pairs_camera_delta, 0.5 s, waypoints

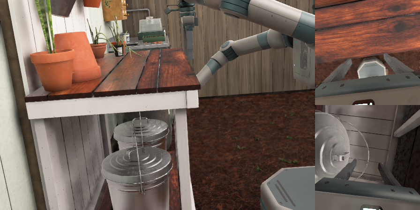R -51 -34 2009, -97 21 -10, -17 -95 -26, 85. L 141 -222 1499, 8 96 26, 2 -26 97, 128. Camera 976, -8 -96 -26

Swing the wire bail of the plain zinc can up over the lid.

R: position x=+79 y=-8 z=+10 rotation rx=+0.2 ry=-0.3 rz=+0.2 grip=+5 | L: position x=+0 y=+0 z=+0 rotation rx=+0.0 ry=+0.0 rz=+0.1
